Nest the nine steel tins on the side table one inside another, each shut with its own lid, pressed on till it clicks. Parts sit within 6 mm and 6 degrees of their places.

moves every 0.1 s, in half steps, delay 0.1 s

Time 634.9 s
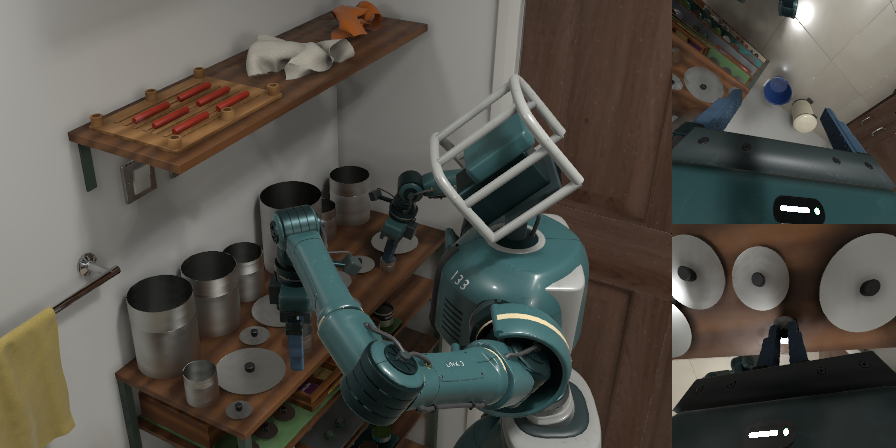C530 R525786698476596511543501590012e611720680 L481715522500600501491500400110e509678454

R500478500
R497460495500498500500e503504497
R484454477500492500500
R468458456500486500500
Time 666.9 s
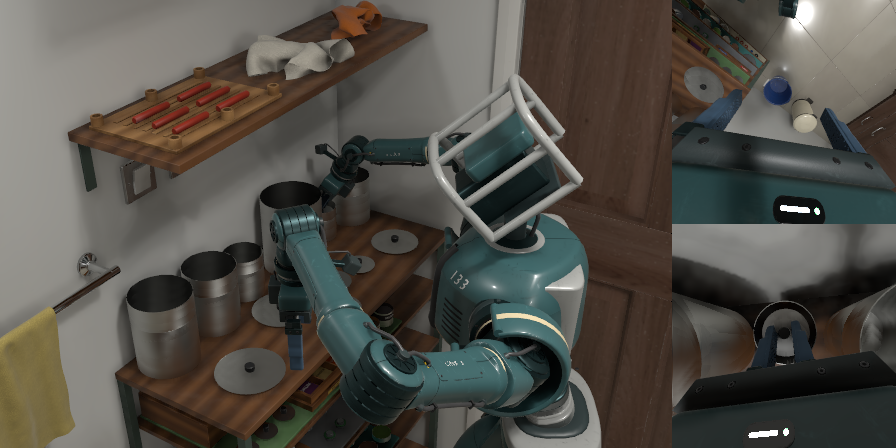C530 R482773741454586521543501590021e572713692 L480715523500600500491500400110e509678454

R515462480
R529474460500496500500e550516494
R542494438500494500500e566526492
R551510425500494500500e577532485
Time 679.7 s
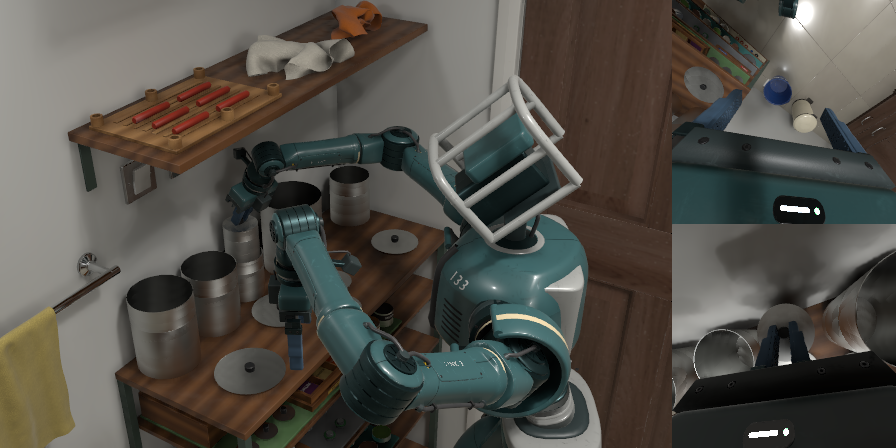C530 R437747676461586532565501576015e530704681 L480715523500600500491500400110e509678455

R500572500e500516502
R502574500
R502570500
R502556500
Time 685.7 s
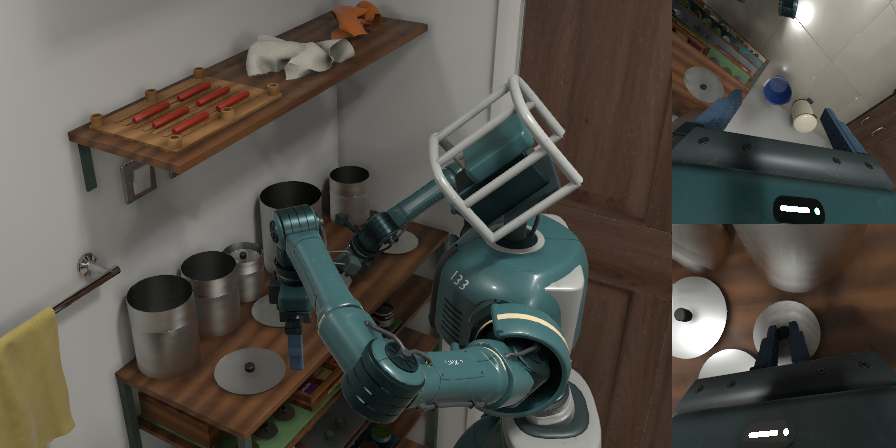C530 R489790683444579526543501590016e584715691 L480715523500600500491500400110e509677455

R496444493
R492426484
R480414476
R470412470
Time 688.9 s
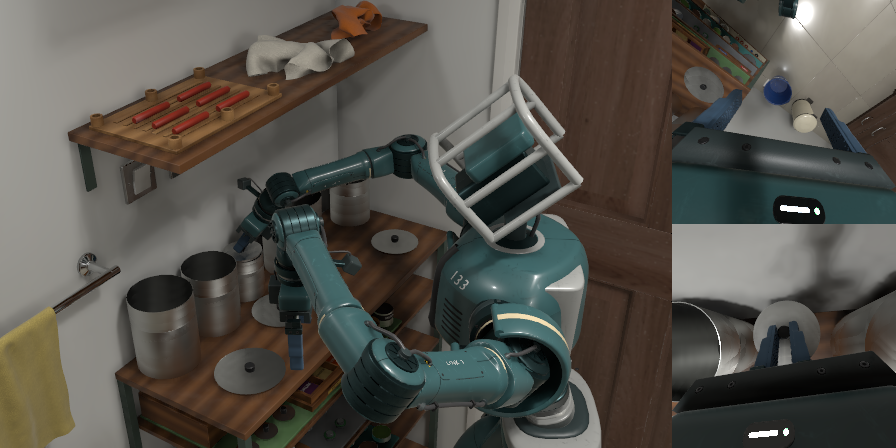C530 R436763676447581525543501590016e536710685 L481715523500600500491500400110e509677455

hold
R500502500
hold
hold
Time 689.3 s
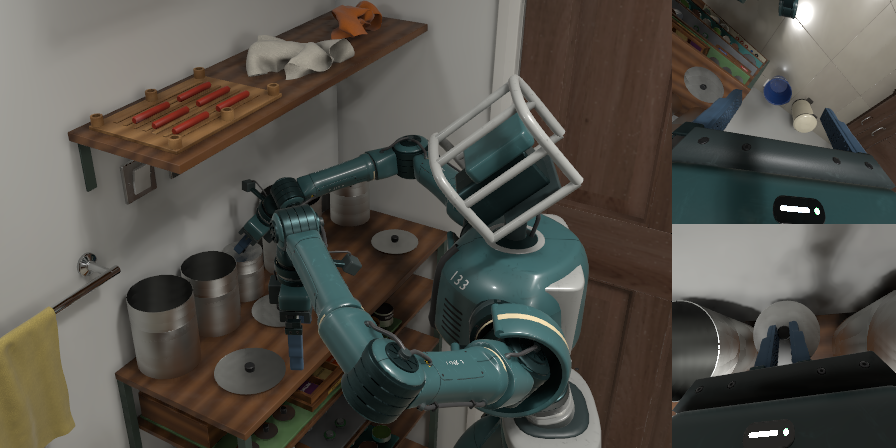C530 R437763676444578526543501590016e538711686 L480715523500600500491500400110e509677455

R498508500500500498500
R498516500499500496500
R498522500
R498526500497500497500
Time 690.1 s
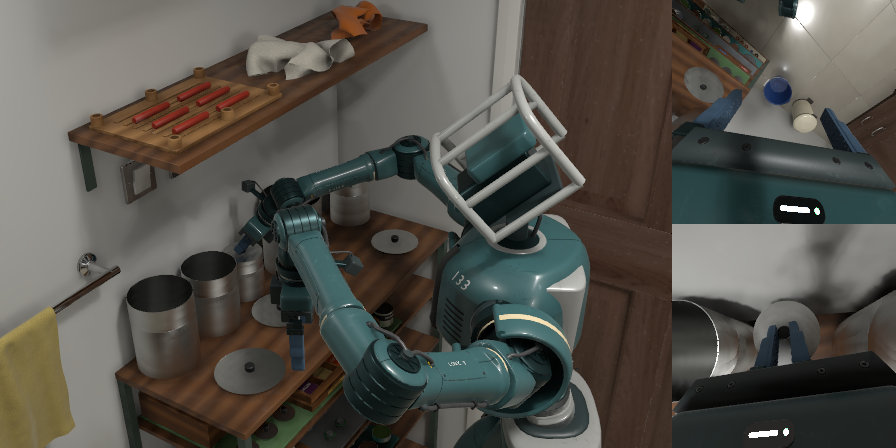C530 R437763676444579526543501590016e538711685 L481715522500600501491501400110e509677455

R502478500
R508454498
R529430493500504502500
R554428484500506502500
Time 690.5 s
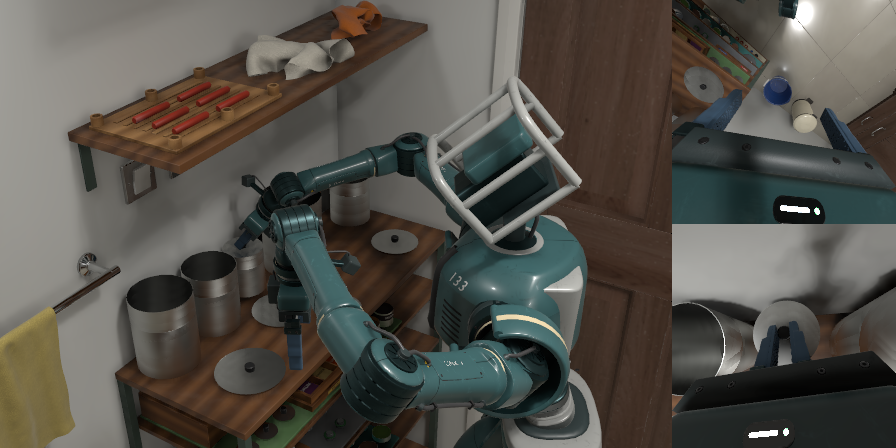C530 R438758676444579526543501590016e539710686 L480715523500600500491500400110e509678455

R576426481500508502500
R586428480500508502500
R590428479500508502500
R593430483500508500500
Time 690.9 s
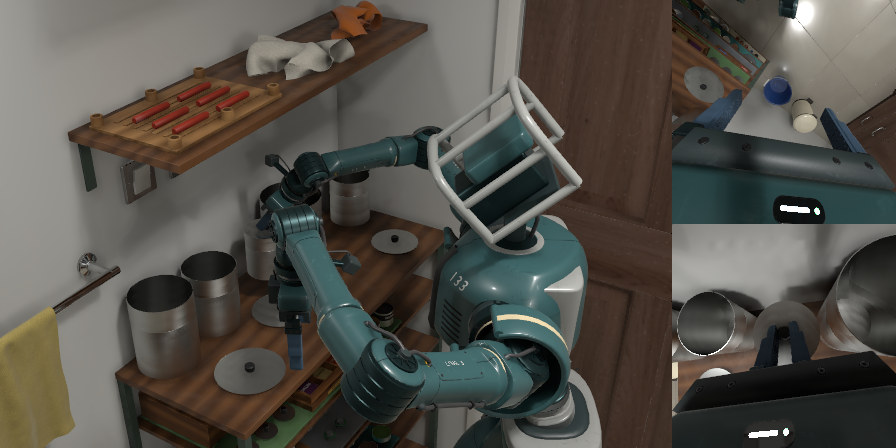C530 R454744672446579529548501588016e549707689 L480715523500600500491500400110e509678455

R596434494500510500500
R599442510500510500500
R598452529500510502500
R596460546500510502500
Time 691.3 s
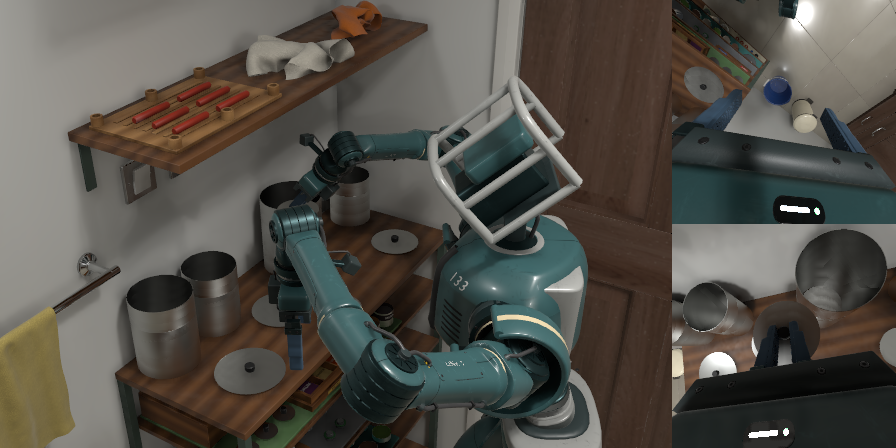C530 R474732672448579532554501584016e562708692 L480715523500600500491500400110e509678455

R592470561500510502500
R587478573500508500500
R581484583500508500500
R572490589500510500500e576542483
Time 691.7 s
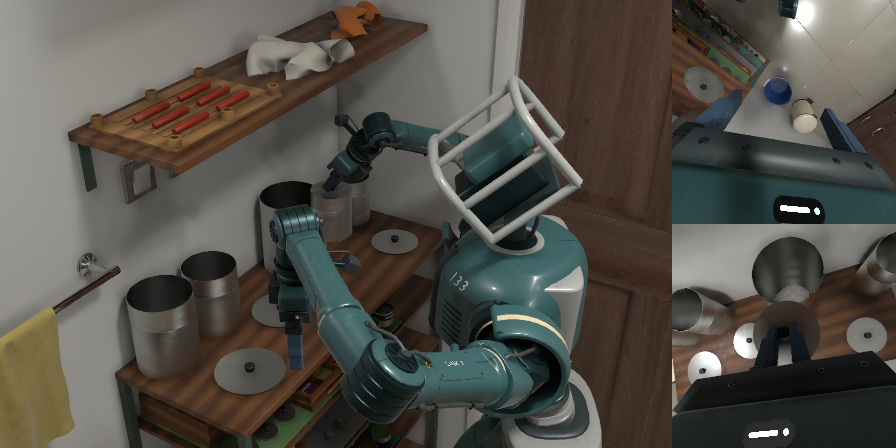C530 R493727686450579535559501581016e581715692 L480715523500600500491500400110e509678455

R563496593500510502500e561542480
R554498598500510502500e549532481
R541498603500508500500e532518488
R525498607502508500500e511506495
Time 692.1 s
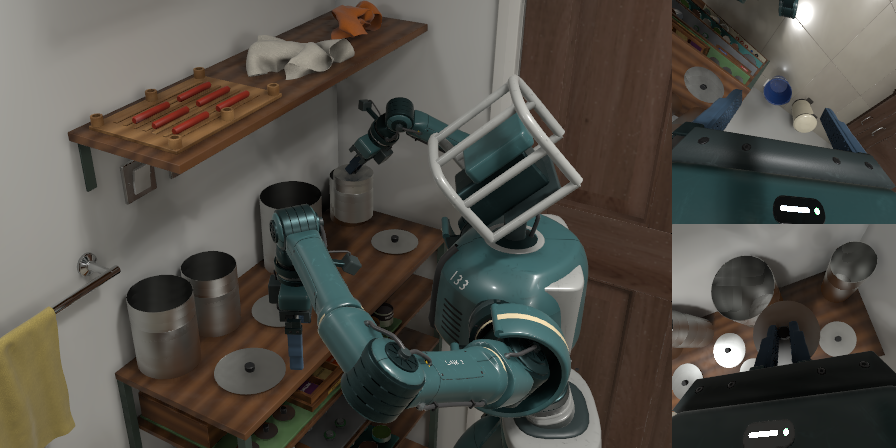C530 R506727709452579538564502577016e596723687 L480715523500600500491500400110e509677455

R506498612502510500500e495494503
R491498612500510502500e476484510
R476498607500510500500e462480514
R463498606502510500500e447472518
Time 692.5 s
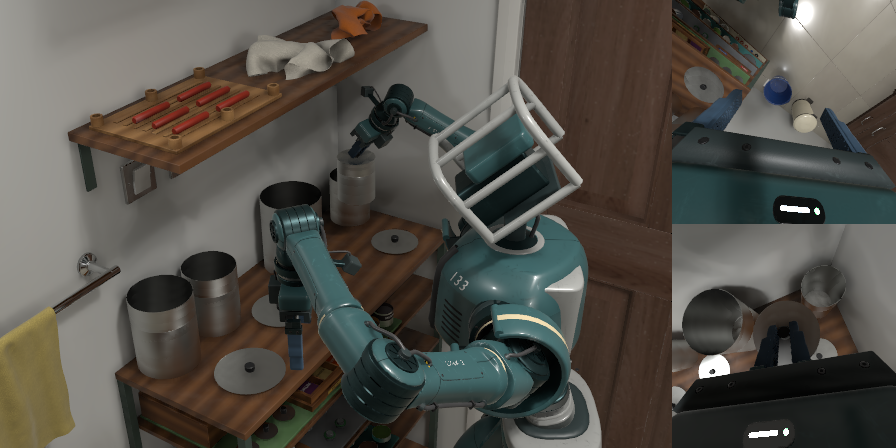C530 R506727730454579541569502573016e594722688 L480715523500600500491500400110e509678455

R452498597502508501500
R449500585502508501500
R456496563502506501500
R467496541502504500500
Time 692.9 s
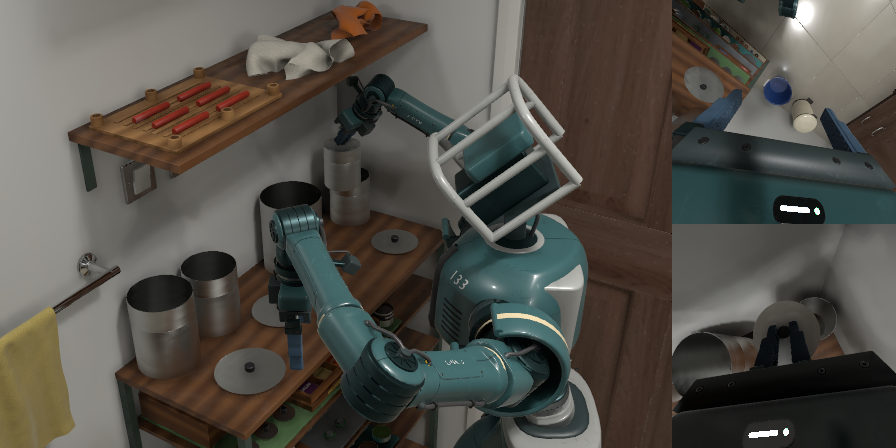C530 R497728749457579544573502568016e582716691 L480715523500600500491500400110e509677455

R481494521
hold
R497494497500500502500
hold
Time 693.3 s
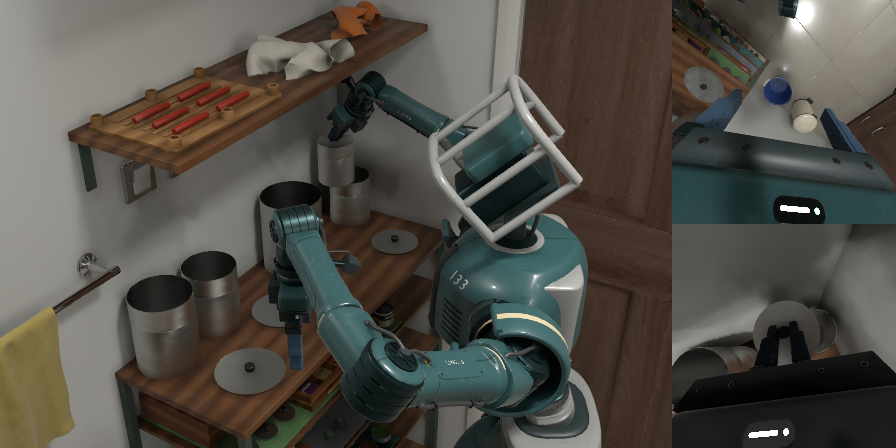C530 R493728754458579545574501567016e576713692 L480715523500600500491500400110e509677455

hold
hold
R506496507
R514498515
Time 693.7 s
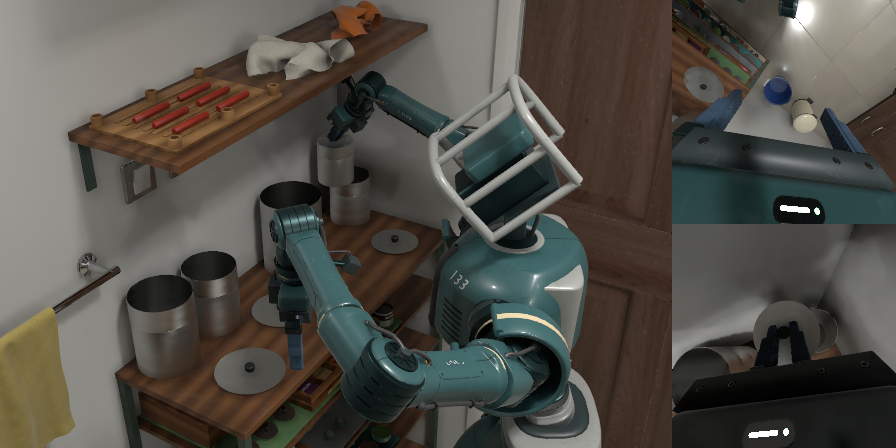C530 R494728754457579545574501567016e576713692 L480715523500600500491500400110e509677455

R523498525
R527498532
R530500536
R530500536
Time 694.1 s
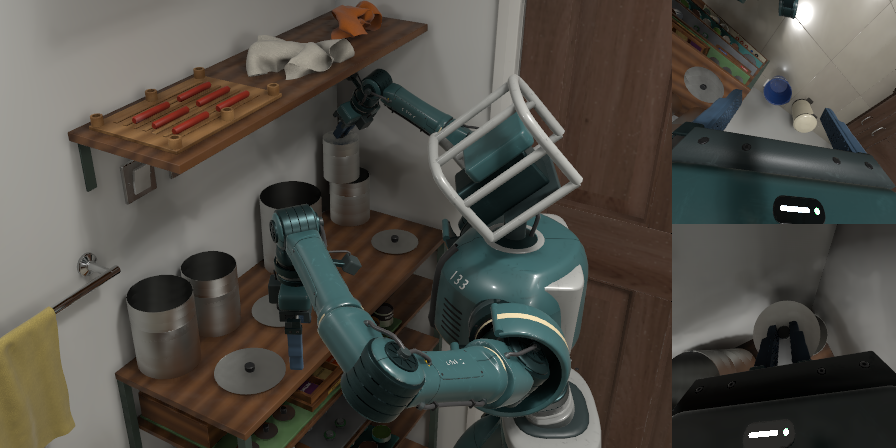C530 R498728760457579545574502568016e577713692 L480715523500600500491500400110e509677455

R526498529
R517498518
R508502508
R502506501
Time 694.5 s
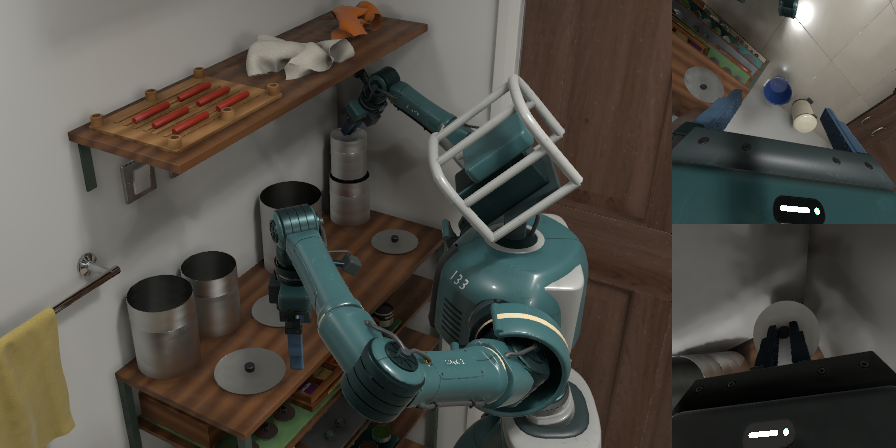C530 R502729765457578545574501568016e577713692 L480715523500600500491500400110e509677455

R502512500
R501520498
R501534498
R500550498
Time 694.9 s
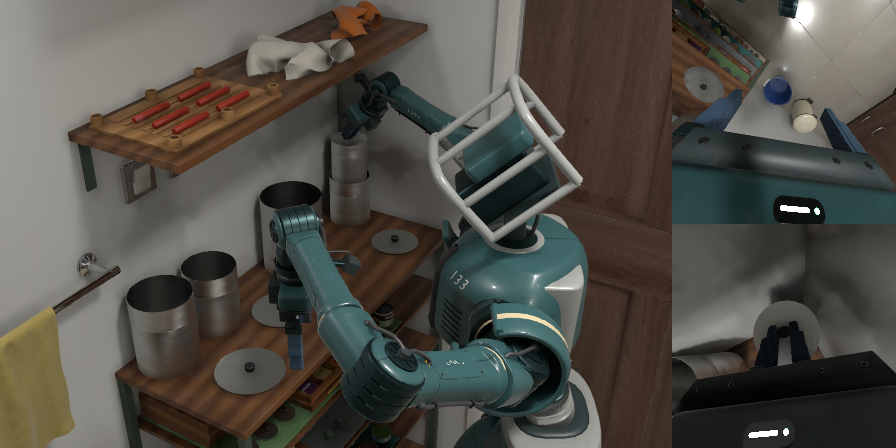C530 R503733765457578545574502567016e578713692 L480715523500600500491500400110e509677455

R500570498
R501584498e517514496
R501590498e514514497
R502584500
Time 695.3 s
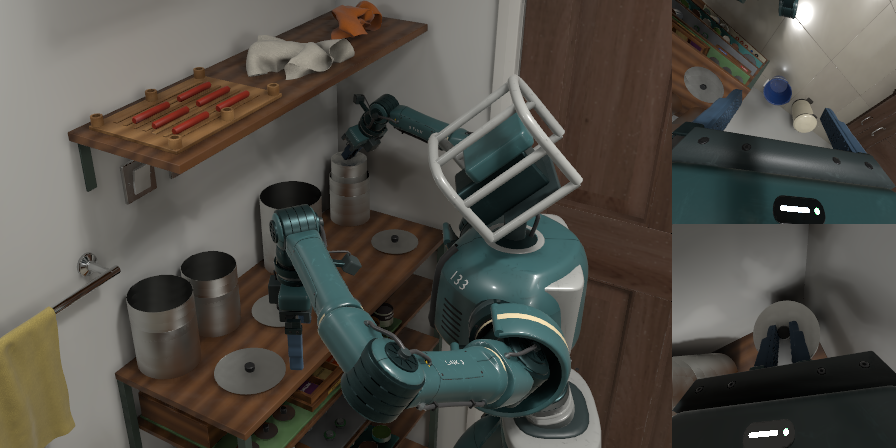C530 R502749765457578545574501567016e582715692 L480715523500600500491500400110e509677455

R501566498
R501544498
R500524498
R500510498
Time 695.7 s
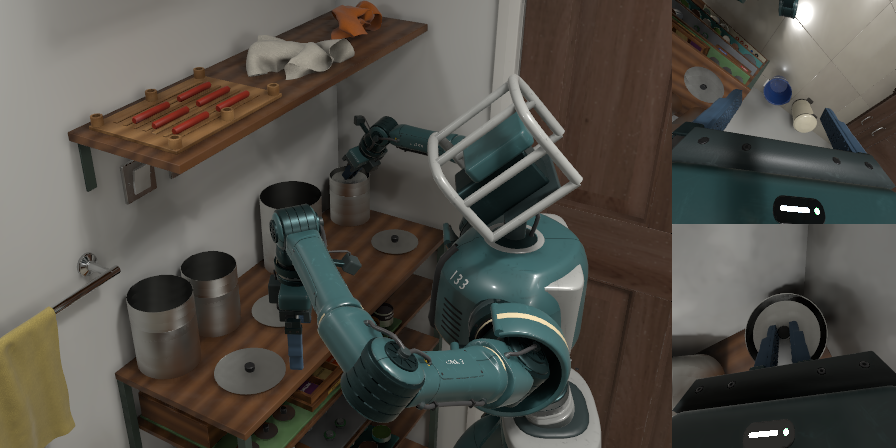C530 R502763766457578545574501567016e583716691 L480715523500600500491500400110e509677455

R501502498
R502502500
hold
hold
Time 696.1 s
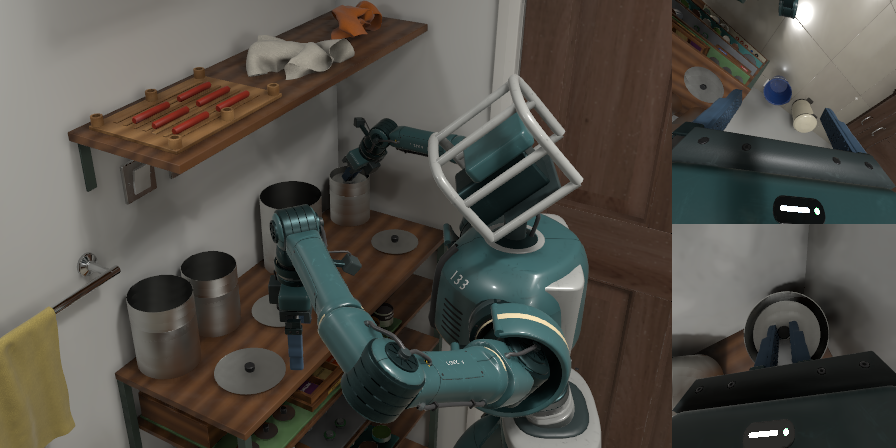C530 R502763765457578546574501567016e583716691 L480715523500600500491500400110e509677455

R502500500
R500500500500500500510
R500500500500500500507
hold
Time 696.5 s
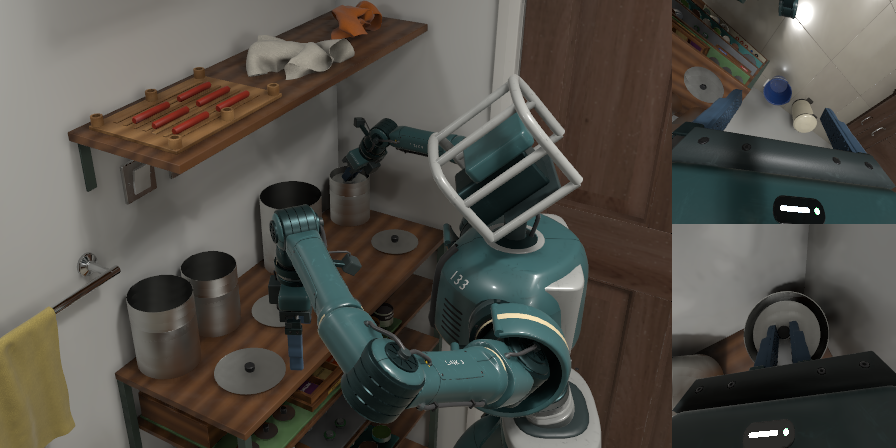C530 R502763765457578546574501567021e583716691 L480715523500600500491500400110e509677455

hold
R500494500
R500476498
R500460492500496500513
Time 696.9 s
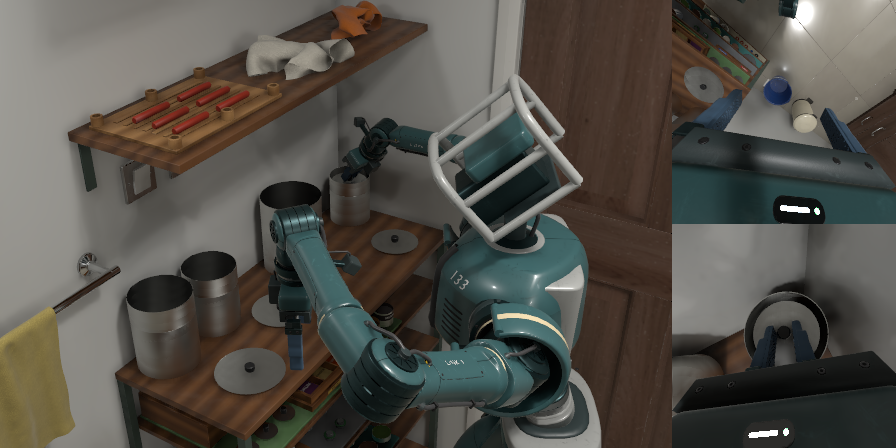C530 R502762765457578546574501567023e583716691 L480715523500600500491500400110e509677455

R499462465500486500500
R498476436500476500500
R497490414500468500500e552524485
R494500403500464500500e551526483
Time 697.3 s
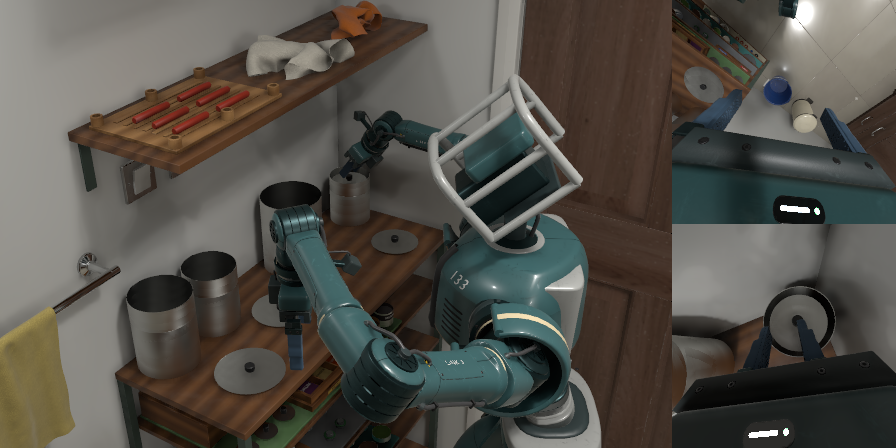C530 R502755756452578540565501576036e588717690 L480715523500600500491500400110e509677455

R492508397500462500500e549524481
R496514394498460499500
R496520394498460499500
R494524396498460500500
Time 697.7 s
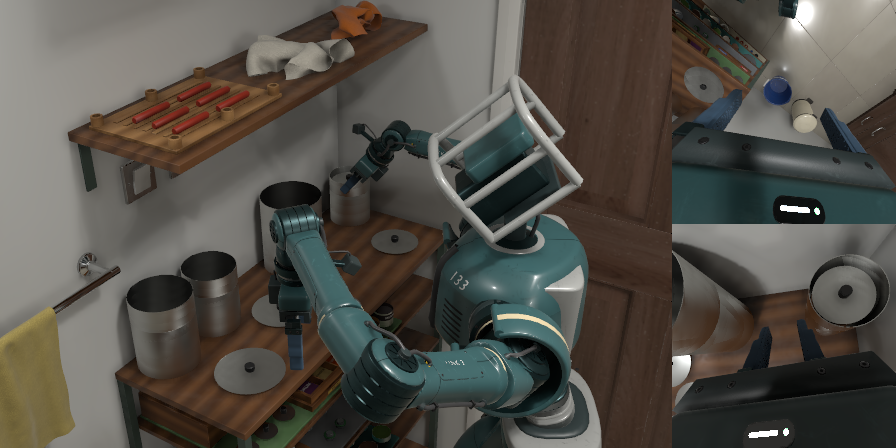C530 R501757735443578526543501590036e598722687 L480715523500600500491500400110e509677455

R494528396498460500500e529516484
R494528396500460500500e523516486
R495528398500460500500e518510489
R494532396498460499500e516510490
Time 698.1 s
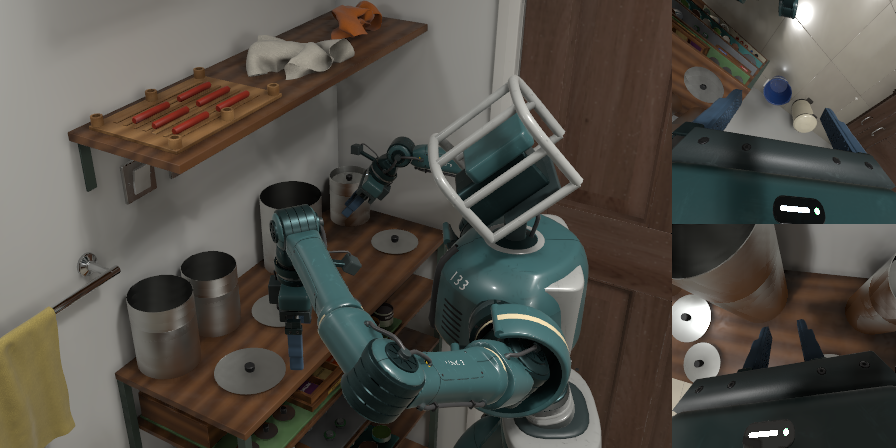C530 R500763711438578508512500599036e605725683 L480715523500600500491500400110e509677455

R495534398498460499500
R493532401498462500500
R495534400500462500500e504500499
R497532398500462500500e498504500
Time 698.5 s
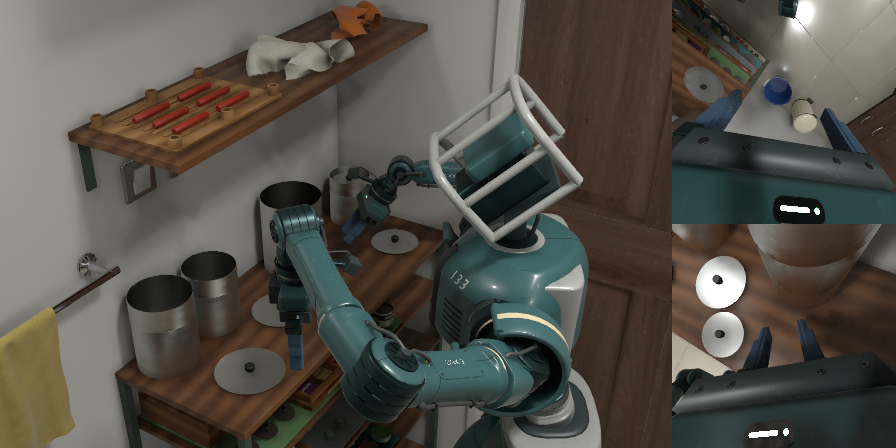C530 R499769692438578492488501599036e607725682 L480715523500600500491500400110e509677455

R495532400500460500500e489504505
R496532402498460500500e486494510
R496532404498462500500e476494512
R497530408500464500500e475490515
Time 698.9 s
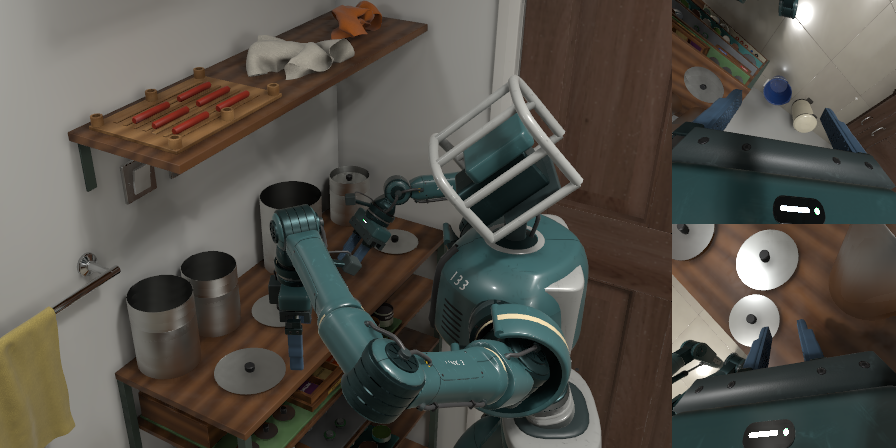C530 R498776671443578475460500592036e605725683 L480715523500600500491500400110e509677455

R495522425500472500500e470494514
R499518447500480498500
R498508474500490500500
hold
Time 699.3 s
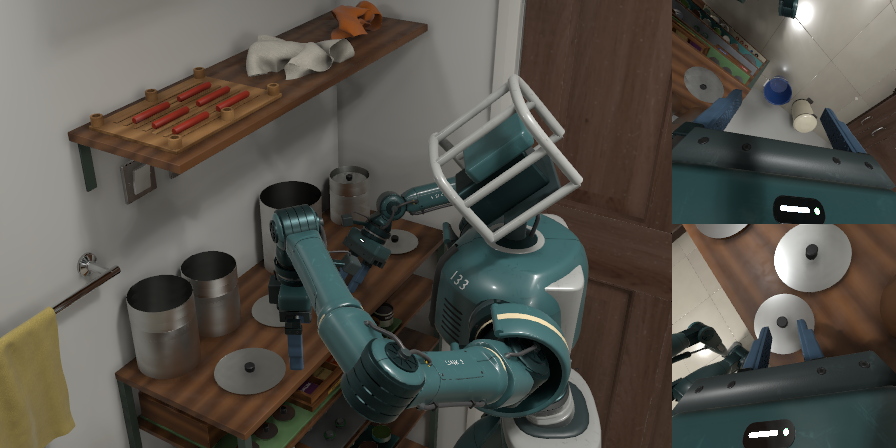C530 R497781657448578465444500583036e599724686 L480715523500600500491500400110e509677455

hold
hold
R490514492e480486509
R480528485500500500496e459472519
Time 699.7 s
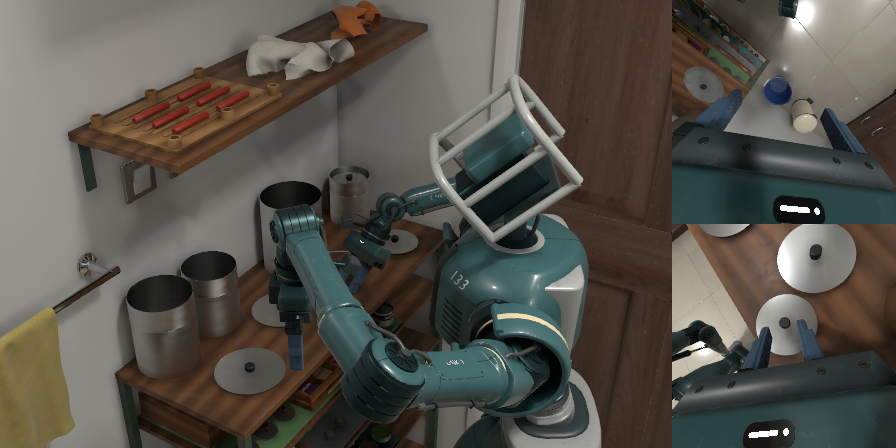C530 R497781657448578465444500583036e599724686 L480715523500600500491500400110e509677455

R477536483e452470520
R483534488500500500496e458480515
R490528494e469484510
R498520499e481490505
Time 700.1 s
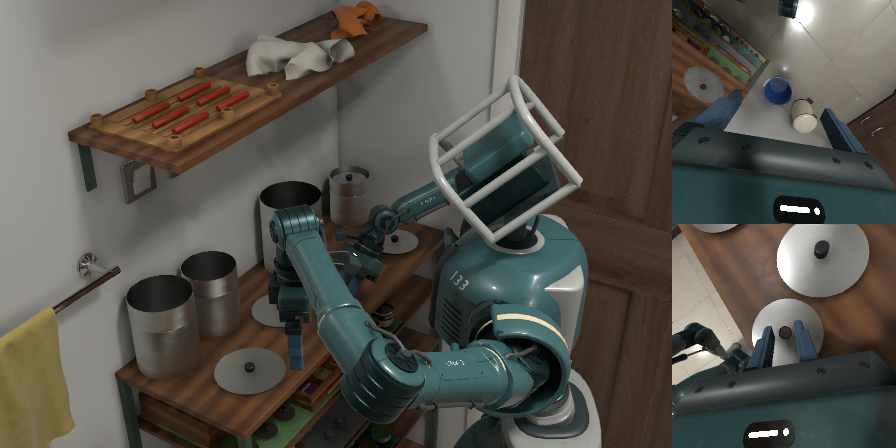C530 R493788654449578465444500583028e590719690 L480715523500600500491500400110e509677455

R500510500
hold
R500500500
R500500500500500500472
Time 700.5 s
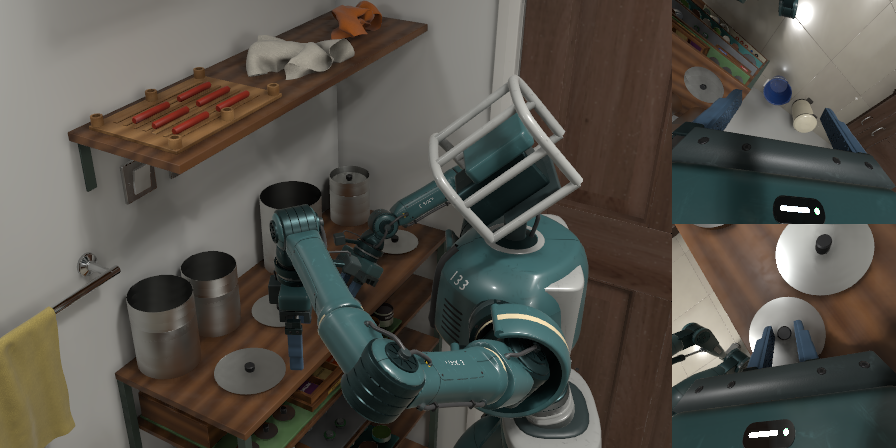C530 R493790654448578465444500583028e588717690 L480715523500600500491500400110e509677455

hold
hold
hold
R500496500
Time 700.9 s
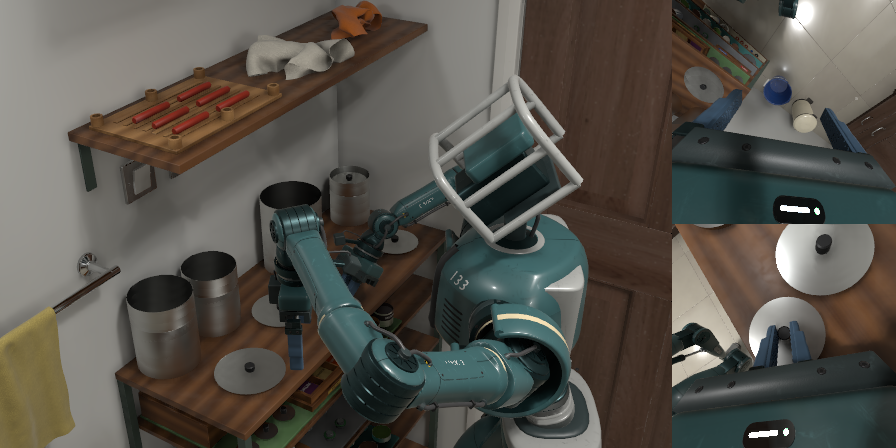C530 R493790654448578465444500583017e588717690 L480715523500600500491500400110e509677455

R501478504500504500500
R505456511500510500500
R511436528500520500500
R518426545500530500500
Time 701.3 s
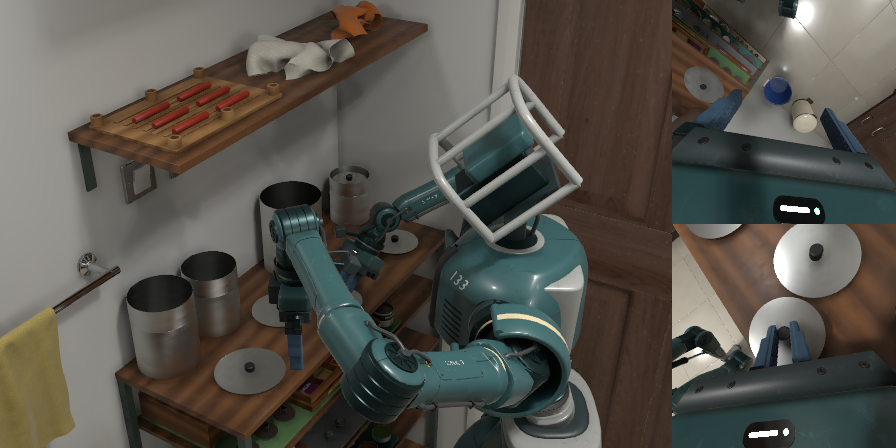C530 R494782656446578469450500587017e594718688 L480715523500600500491500400110e509677455

R522422556498536500500
R523422560498536500500e559516471
R524424564500536500500
R523428568500538500500
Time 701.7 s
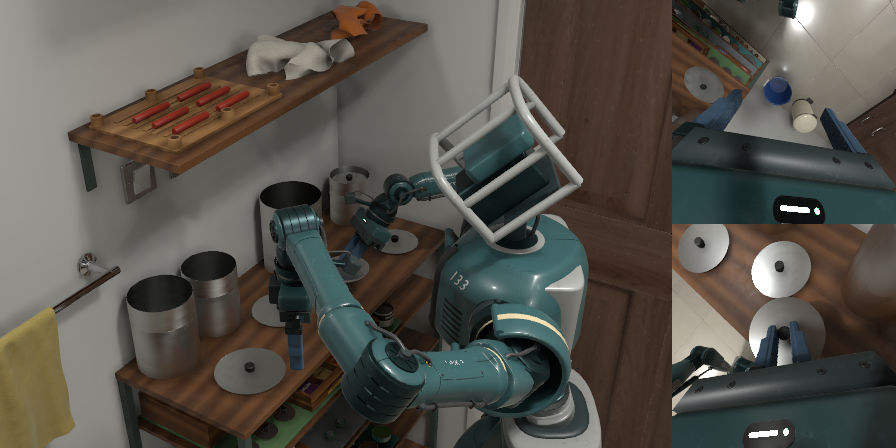C530 R499766669440578483474501597017e607720683 L480715523500600500491500400110e509677455

R523436575500538500500
R520444580500536500500e519506487
R518456588500536500500e512508491
R515468593500538500500e505502497
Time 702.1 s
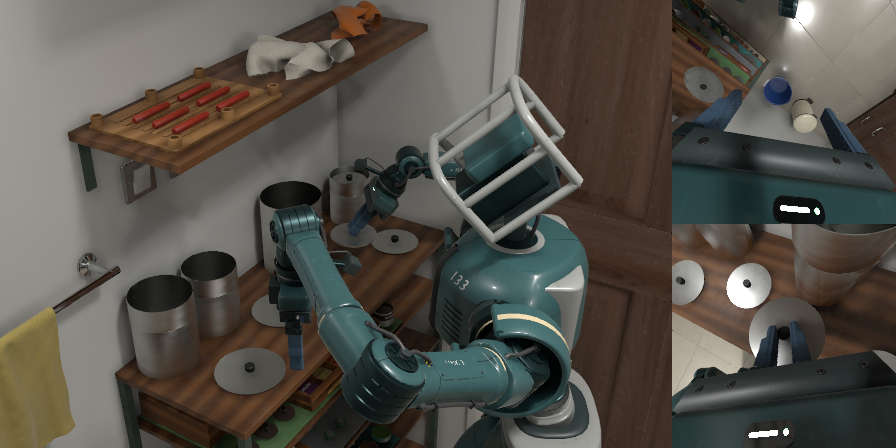C530 R503755683437578497497501600017e611721680 L480715523500600500491500400110e509677455

R513480600500538500500e500498500
R511492600502536500500
R505500602502536500500
R501504603502538500500
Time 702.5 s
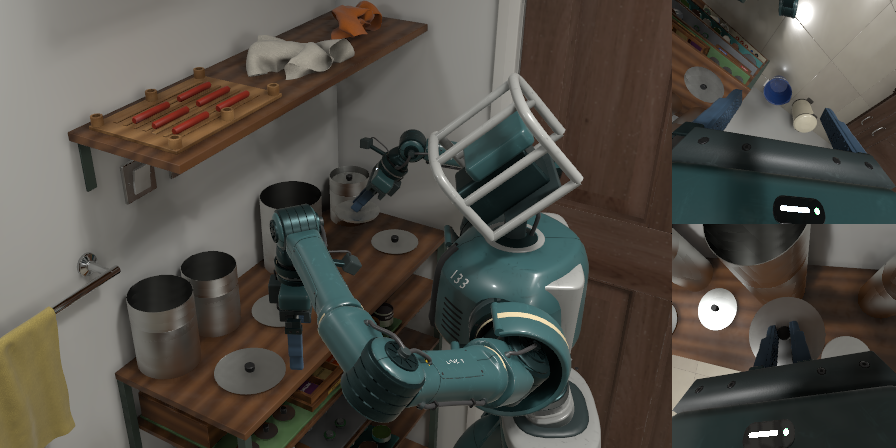C530 R506751704439578514524501597017e612721680 L480715523500600500491500400110e509677454

R497504602500538500500e473496517
R495504604500538500500e464494521
R494504600502538500500e458492523
R492504601502538500500e458494521
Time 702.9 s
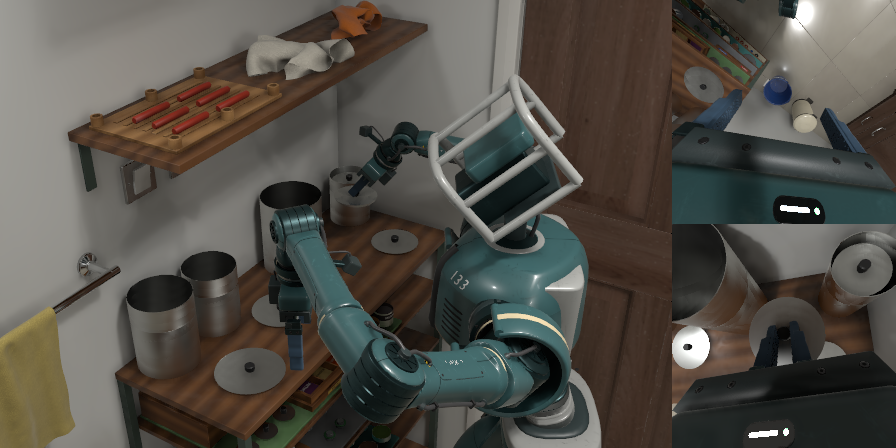C530 R505752725445579529549502587017e606719683 L480715523500600500491500400110e509677455

R492504599500536500500
R491506593500534500500
R492506574502528500500
R492502551502520501500
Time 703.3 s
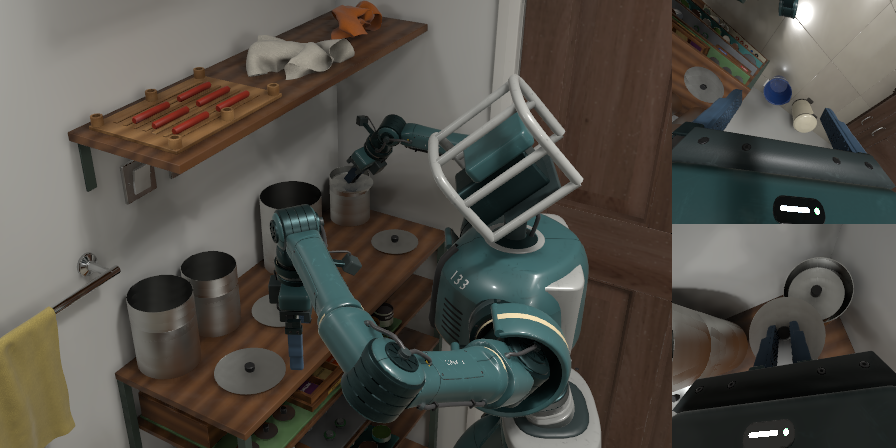C530 R503753745455579542570502572017e596716688 L480715523500600500491500400110e509677455

R497500528
R500500508500504500500
hold
R500500498
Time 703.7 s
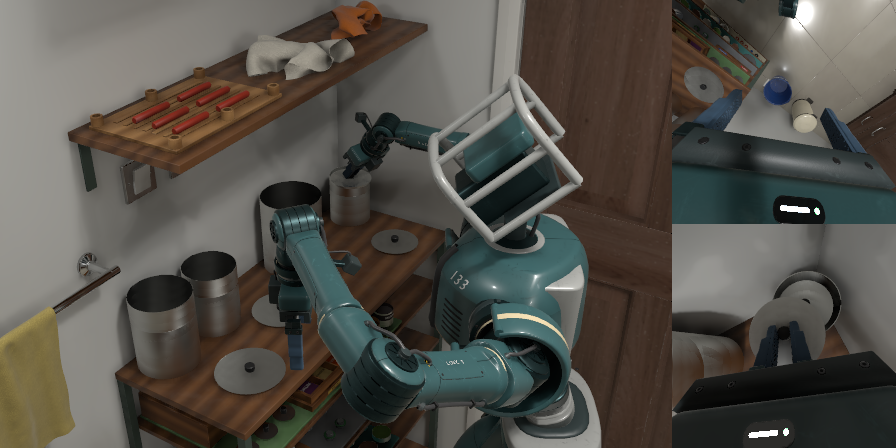C530 R503753751458579545574502567017e592715689 L480715523500600500491500400110e509677455

hold
hold
hold
hold
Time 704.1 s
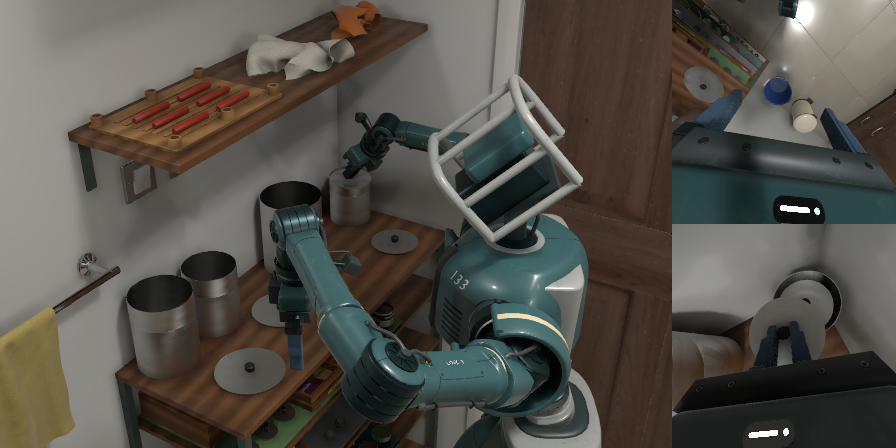C530 R503754750458579545574502567017e592715689 L480715523500600500491500400110e509677455

hold
R502502526495500495500
R503506553491500490500
R503510567487500489500
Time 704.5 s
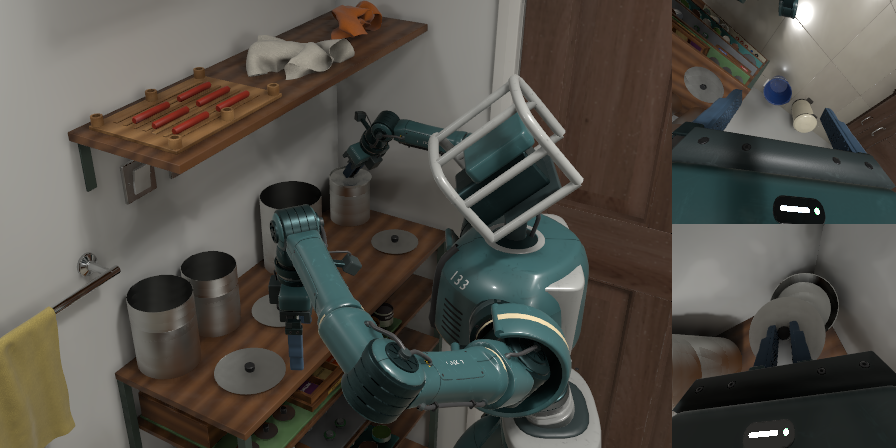C530 R503754754459581543574502567017e590715690 L481715523500600500491500400110e509677455

R502512564489500488500
R498510542494500493500
R495508520
R494504510
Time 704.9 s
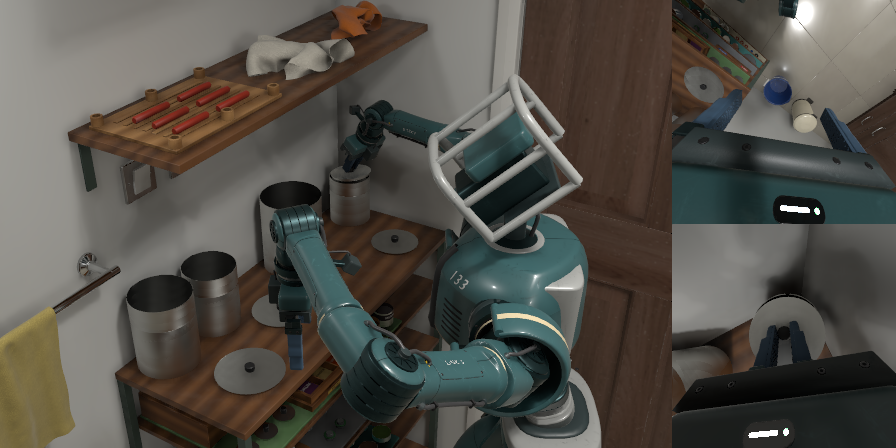C530 R503756765464586538574502567017e577713692 L480715523500600500491500400110e509677455

R494502508
R495504503505500503500
R498506500508500508500
R502508500511500512500
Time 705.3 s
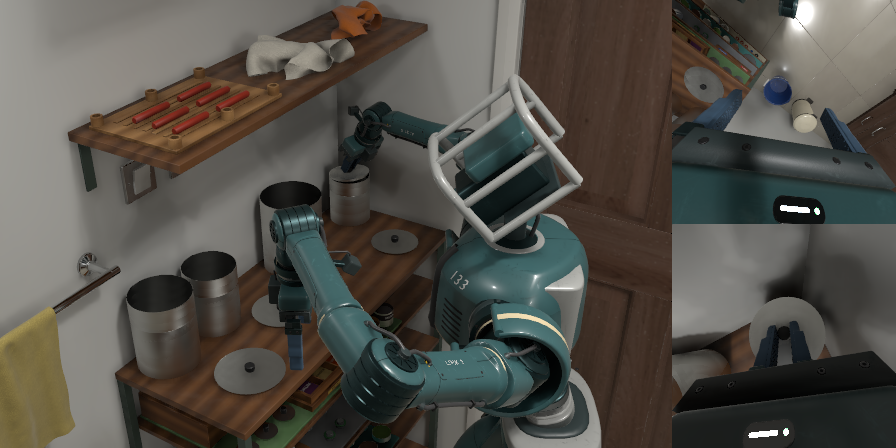C530 R502757766463584540574501567017e576713692 L480715523500600500491500400110e509677455

R500510500514500513500
hold
hold
hold
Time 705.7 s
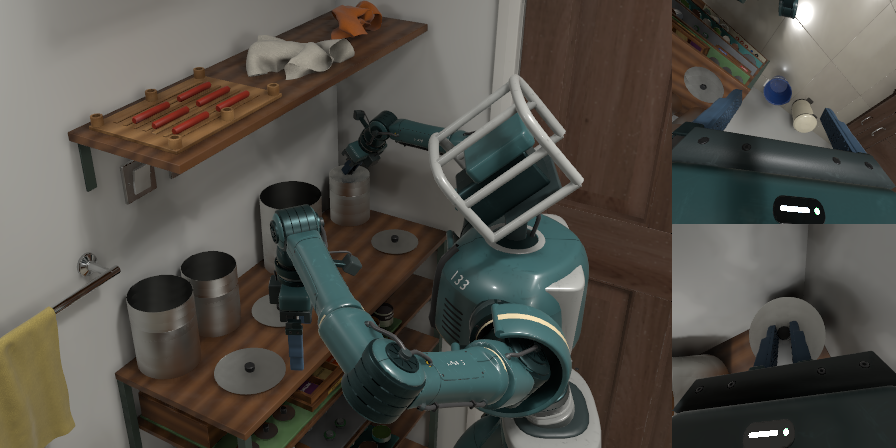C530 R502758766458578546574501567017e582714691 L481715522500600500491500400110e509677455

hold
R499510502
R499518502498500499500
R499524502
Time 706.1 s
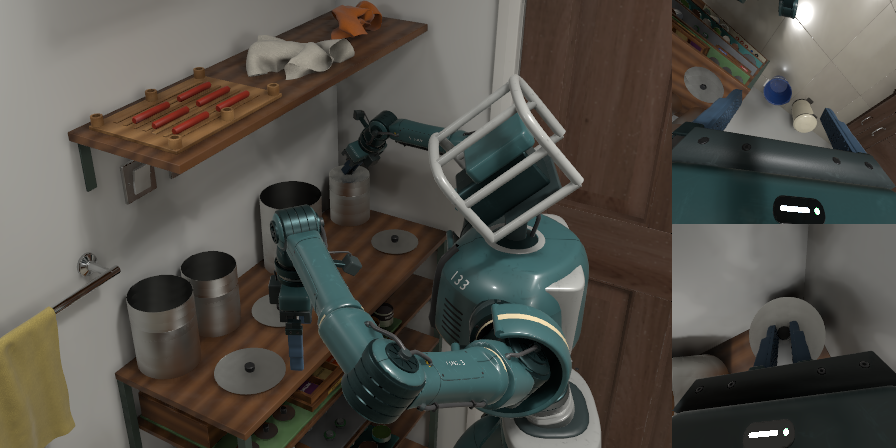C530 R502758766458578546574501567017e582714692 L481715522500600501491501400110e509677455

R497530503495500497500
R497530503
R497526503
R499512502500500498500
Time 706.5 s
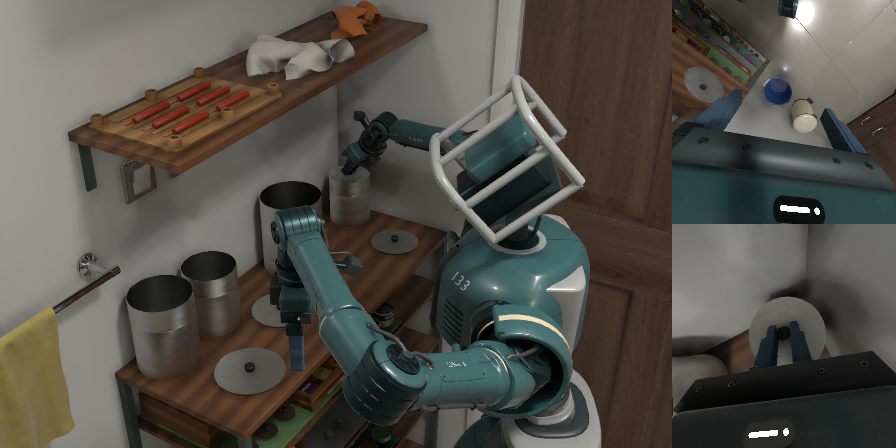C530 R502759766457578545574502567017e581713692 L481715522500600501491501400110e509677455

R500498500
R500490500500500500500
R500480500
R501466496
